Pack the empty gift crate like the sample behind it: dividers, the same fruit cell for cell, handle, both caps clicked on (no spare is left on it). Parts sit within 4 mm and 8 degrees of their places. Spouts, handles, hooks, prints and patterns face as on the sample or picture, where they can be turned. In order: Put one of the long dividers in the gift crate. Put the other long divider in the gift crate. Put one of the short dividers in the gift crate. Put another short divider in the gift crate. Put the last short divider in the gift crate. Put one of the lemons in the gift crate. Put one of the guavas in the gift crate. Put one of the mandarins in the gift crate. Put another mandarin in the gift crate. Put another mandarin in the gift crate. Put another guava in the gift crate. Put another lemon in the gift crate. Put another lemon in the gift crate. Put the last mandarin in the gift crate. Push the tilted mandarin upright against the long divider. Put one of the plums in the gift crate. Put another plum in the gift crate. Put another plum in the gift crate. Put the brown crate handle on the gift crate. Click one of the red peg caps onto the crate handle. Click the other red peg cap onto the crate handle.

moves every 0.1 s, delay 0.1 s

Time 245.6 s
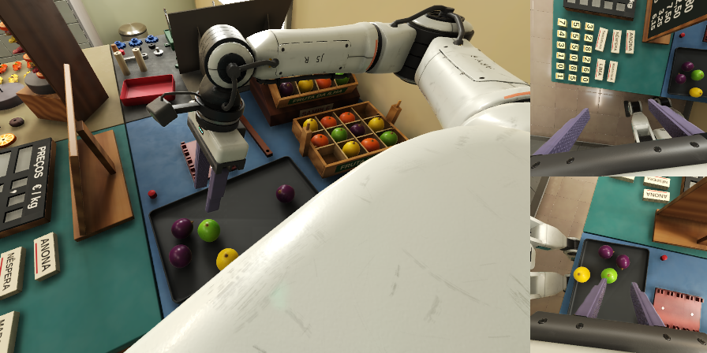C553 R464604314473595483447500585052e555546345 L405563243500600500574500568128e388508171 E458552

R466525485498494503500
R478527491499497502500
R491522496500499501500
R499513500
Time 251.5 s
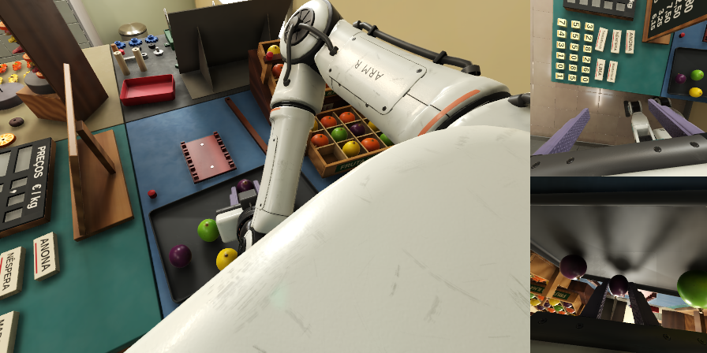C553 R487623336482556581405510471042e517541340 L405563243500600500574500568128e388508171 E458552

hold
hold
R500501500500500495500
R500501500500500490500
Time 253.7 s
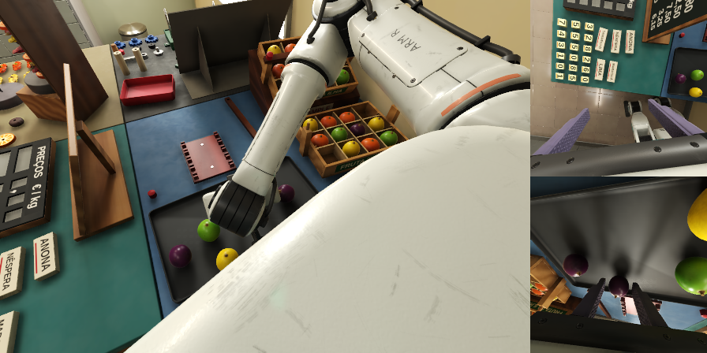C553 R487624336497580560404514477057e533530345 L405563243500600500574500568128e388508171 E458552

R500500499483505500500
R500500499482505501500
R501500500482505501500
R500500500483505501500
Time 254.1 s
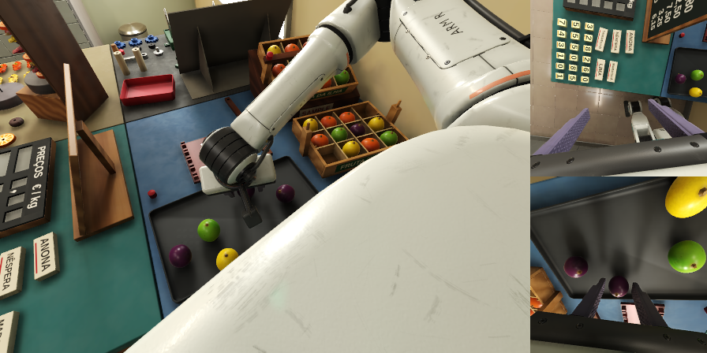C553 R487624335501593536402508483057e546527346 L405563243500600500574500568128e388508171 E458552

R500501499483505501500
R500500500484504501500
R501500500485503501500
R500500499488503501500
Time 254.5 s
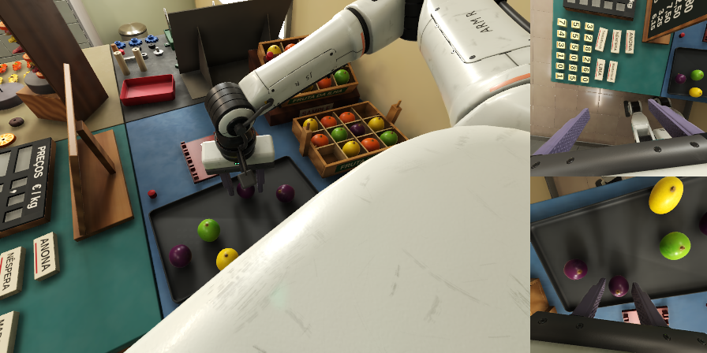C553 R487624335501599511401503488057e555528345 L405563243500600500574500568128e388508171 E458552

R500500500492502501500
R500500500496501501500
hold
hold
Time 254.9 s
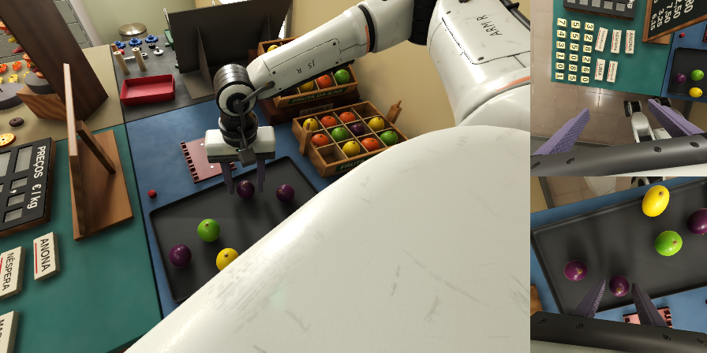C553 R487624335500600500400500491057e557529345 L405563243500600500574500568128e388508171 E458552

R500500500500500500485
hold
hold
hold
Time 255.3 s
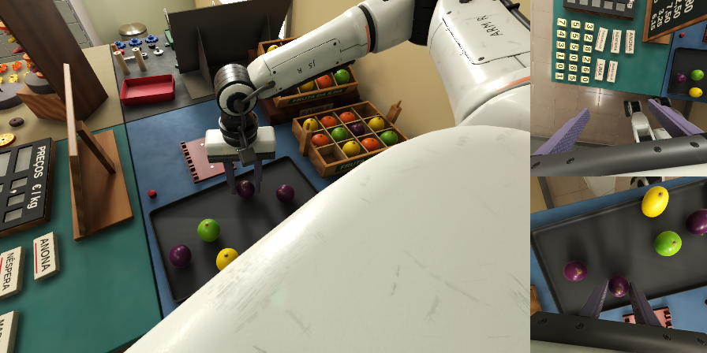C553 R487624335500600500400500491044e557529345 L405563243500600500574500568128e388508171 E458552

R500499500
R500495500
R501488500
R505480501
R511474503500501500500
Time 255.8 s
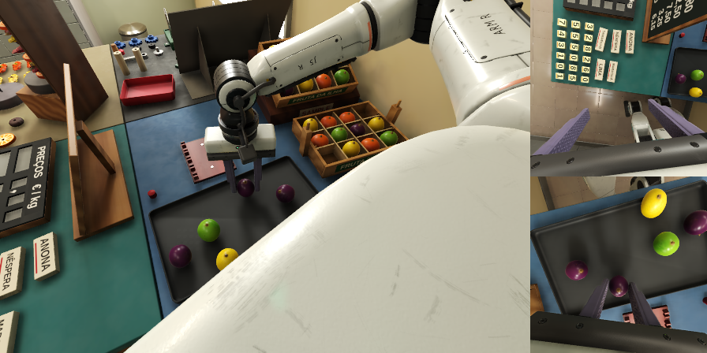C553 R488620335500600500400500491043e559528345 L405563243500600500574500568128e388508171 E458552

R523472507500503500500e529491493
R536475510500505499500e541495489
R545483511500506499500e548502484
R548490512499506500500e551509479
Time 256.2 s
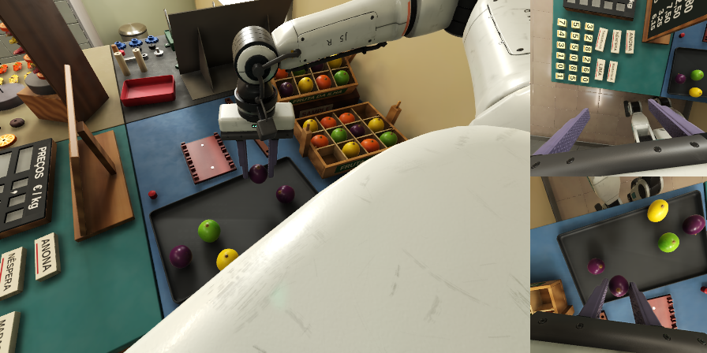C553 R500609339500600500400500496044e577527340 L405564243500600500574500568128e388509171 E458552

R549493513499507500500
R549496514500507499500
R548496516501506499500
R547496519500506499500
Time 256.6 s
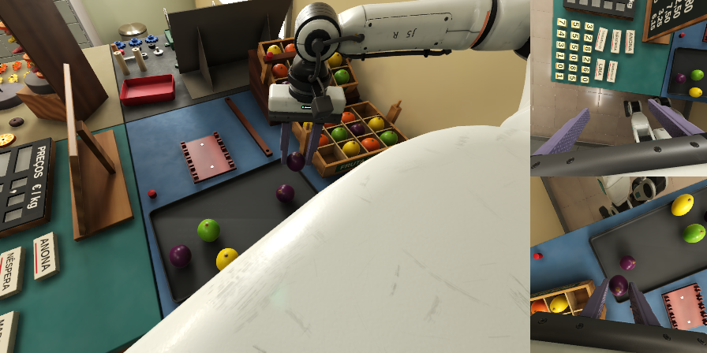C553 R522606345499600500400499506043e598534328 L405563243500600500574500568128e388508171 E458552

R546496522500507499500
R544495526500507499500
R542495530500506499500
R539496534500506499500
